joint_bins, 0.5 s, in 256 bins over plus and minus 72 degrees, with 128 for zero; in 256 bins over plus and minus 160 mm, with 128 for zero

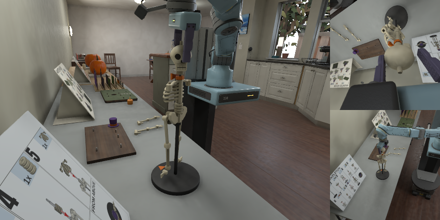R joints 35 69 -75 30 11 133 166, 496 -514 357, -13 2 -99, 97 -19 -13, 63. Torso joints 573. Camera 931 -744 363, -86 40 -31, 41 91 2

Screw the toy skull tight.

126 126 131 134 127 121 114 223 128
